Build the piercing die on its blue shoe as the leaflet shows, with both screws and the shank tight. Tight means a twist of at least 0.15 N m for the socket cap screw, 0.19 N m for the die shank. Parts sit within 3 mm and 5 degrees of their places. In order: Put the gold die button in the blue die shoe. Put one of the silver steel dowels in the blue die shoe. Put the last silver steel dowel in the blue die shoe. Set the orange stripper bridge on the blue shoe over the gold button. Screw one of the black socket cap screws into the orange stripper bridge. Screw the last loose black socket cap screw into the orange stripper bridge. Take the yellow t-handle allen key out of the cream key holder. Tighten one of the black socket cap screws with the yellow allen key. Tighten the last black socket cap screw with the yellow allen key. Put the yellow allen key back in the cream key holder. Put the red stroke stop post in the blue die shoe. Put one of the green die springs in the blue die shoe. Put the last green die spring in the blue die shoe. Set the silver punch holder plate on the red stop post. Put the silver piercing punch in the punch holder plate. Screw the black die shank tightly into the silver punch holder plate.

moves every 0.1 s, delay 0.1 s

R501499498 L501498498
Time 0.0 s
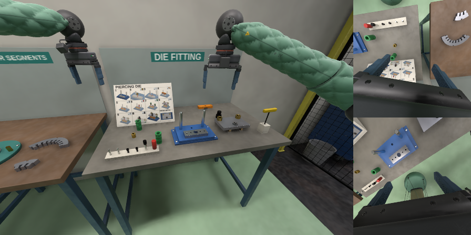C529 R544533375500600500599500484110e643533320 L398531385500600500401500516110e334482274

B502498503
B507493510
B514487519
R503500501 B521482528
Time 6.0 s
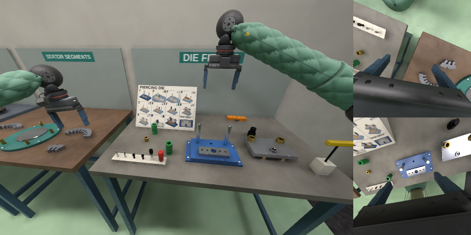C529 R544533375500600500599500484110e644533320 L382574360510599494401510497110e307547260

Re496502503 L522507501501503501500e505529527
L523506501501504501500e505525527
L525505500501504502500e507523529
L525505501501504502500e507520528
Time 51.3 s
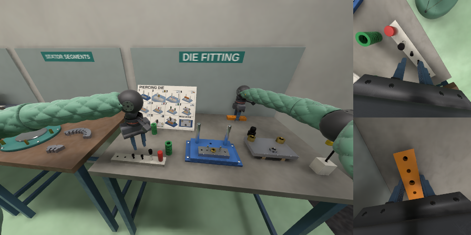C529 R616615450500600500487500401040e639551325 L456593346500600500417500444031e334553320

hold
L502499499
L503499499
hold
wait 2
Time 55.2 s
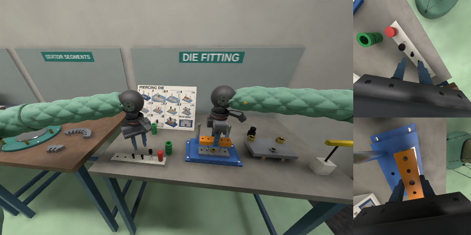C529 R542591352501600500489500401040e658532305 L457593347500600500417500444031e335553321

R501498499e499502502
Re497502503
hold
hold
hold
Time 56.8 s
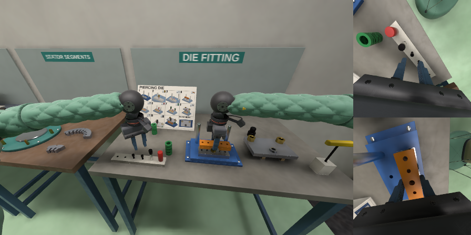C529 R543596352501600500488500401040e659535305 L457593347500600500417500444031e335553321

R500506499
R501510499e499507503
R501510499e500506502
R501508499e500506502
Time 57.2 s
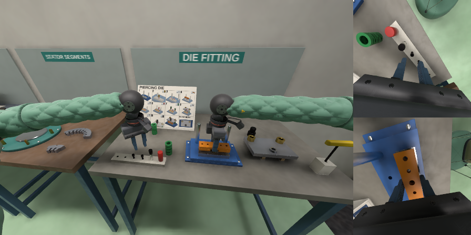C529 R542599352501600500488500401040e659537306 L457593347500600500417500444031e335553321

R501504499e498506503
Re499503502
hold
hold
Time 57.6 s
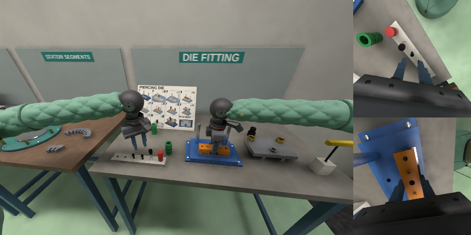C529 R543602352501600500488500401040e659538306 L457593347500600500417500444031e335553321

R500500499500500500514
R500500499500500500512
hold
R501499499
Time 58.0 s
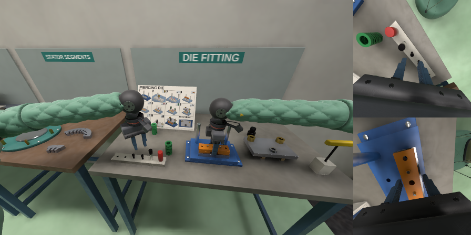C529 R542603353501600500488500401052e659538306 L457593347500600500417500444031e335553322

hold
hold
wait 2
R501493498 L501505499
R501486498 L501512499
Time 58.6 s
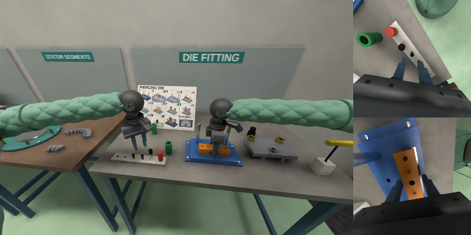C529 R543602353501600500488500401052e659538306 L457593347500600500417500444031e335553322

R505475498 L500520498
R513468497500500500492 L500525498e499511500
R529472495 L501525499e500508501
R544482492e529499464 L501519499e501508502
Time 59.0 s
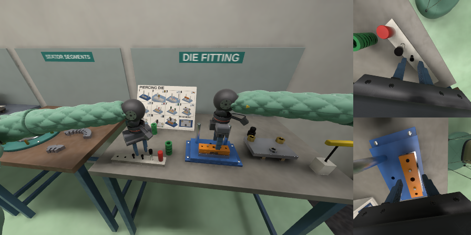C529 R546592352501600500488500401046e661535303 L457603347500600500417500444031e335557321

R553487491e533504457 L501513499
R554487490e530506457 L501506499
R552488491500499500500e526506458 L501502499500500499500
R551487491e524505457 L500500499500500499470
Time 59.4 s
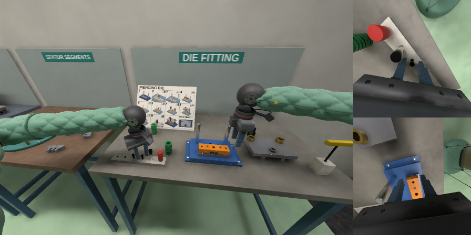C529 R568587349500600500488500401044e673535285 L457608347500600500417500444031e334559321

R552487491e521506458 L500499499500500500500
R551487491
R553487491
R553488491
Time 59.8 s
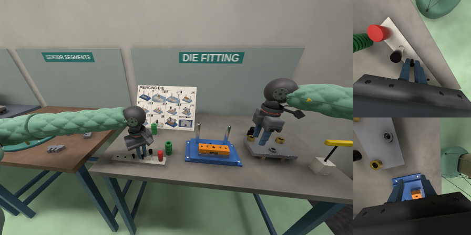C529 R592581345500600500489500401044e685538261 L457609347500600500417500444012e334559321

R552487491
R551487491e510507465 L499499500
R551487491e509505465
R550486492e507505469
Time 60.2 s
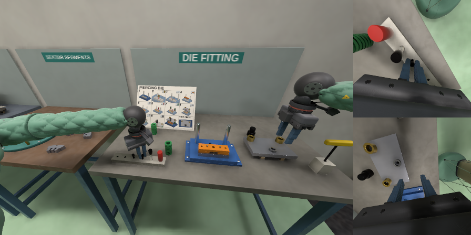C529 R611577342500600500489500401044e690541247 L457608347500600500417500444012e334559321

R552486492
R551487491500500500500
R552487491
R550487491
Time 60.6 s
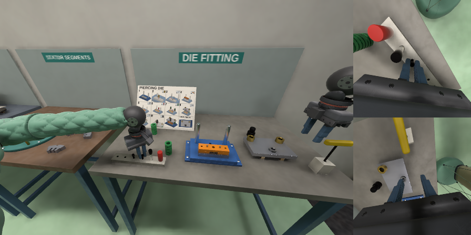C529 R634572339499600500489500401044e693545233 L457609347500600500417500444012e334559321

R547487492 L499499499
R542489493
R534492494
R525496495
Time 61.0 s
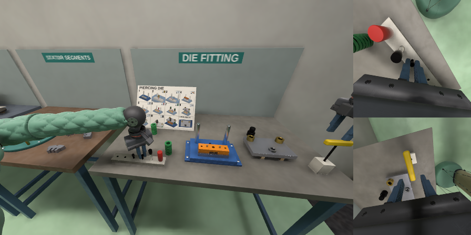C529 R655568336499600500489500401044e694548221 L457609347500600500417500444012e333559321

R514501497
R504505498
R499504499
hold
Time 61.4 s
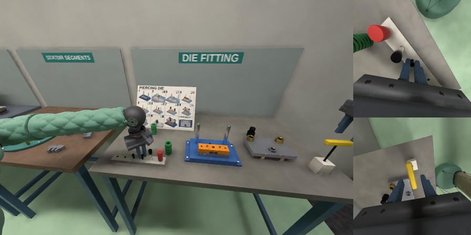C529 R659569335500600500489500401044e694549219 L457609347500600500417500444012e333559321

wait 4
R498498499 L498499499
hold
L498499499
R498498500
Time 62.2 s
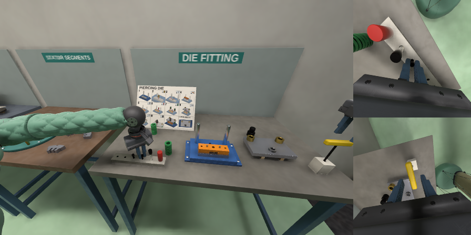C529 R658569335500600500489500401044e694549219 L456609347500600500417500444012e333559321

hold
hold
L499493500
L499485499
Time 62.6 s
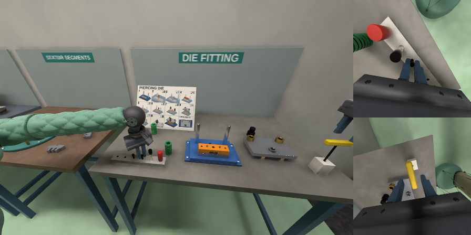C529 R658569336500600500489500401044e694549219 L456608347500600500417500444012e333559321

L499472499
L501461499
L508454500500499500500
R499498499 L519453500500498500500e520479523
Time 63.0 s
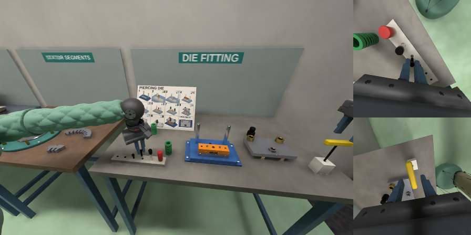C529 R658569336500600500489500401044e694549219 L457596347500600500417500444012e335554323

Re499495504 L533464500500496500500
L544477501500495500500
L550489501500494500500
L552497501500494500500
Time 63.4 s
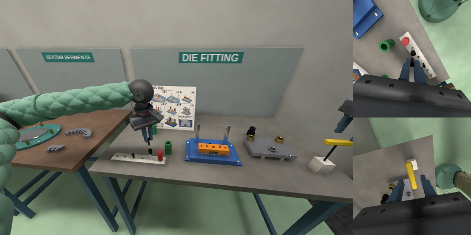C529 R658569336500600500489500401044e694548219 L470583348500600500420500440012e346547334

L553501501500494499500
L552501501500493499500e552493534
L552500500500493499500e554492531
L553500500501494499500e556495529
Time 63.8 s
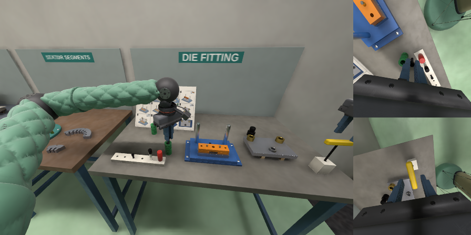C529 R658569335500600500489500401044e693548219 L492583349500600499426499432012e367544350

L552500501501494499500
L552500502500494499500
L552500501500494500500
L553501501500493500500
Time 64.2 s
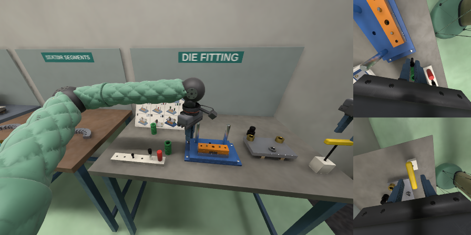C529 R658569335500600500489500401044e693548219 L515583350500600500433500426012e390541361

L553501501501493499500
L552500501501494499500
L549500500500494499500
L545500500500495499500e547499507
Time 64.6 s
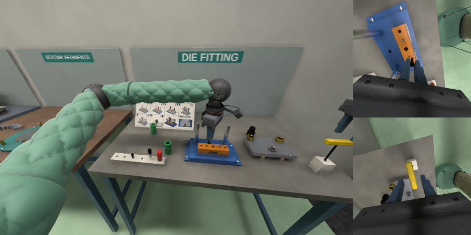C529 R657569335500600500489500401044e693548219 L540584351499600500441499419012e419540368

Re500500505 L536502501501496499500e540499504
L526503500501497499500e531500502
L514506499e518508502
L504505500500499499500e510506501
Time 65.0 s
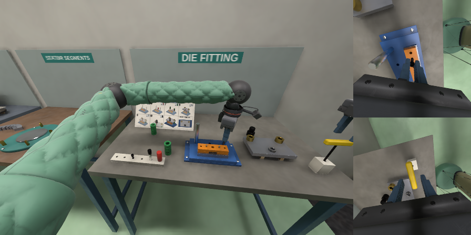C529 R657569335500600500489500401044e692548219 L554586351500600500446500416012e429539370

L499504500e504506501
Le503506501
hold
hold
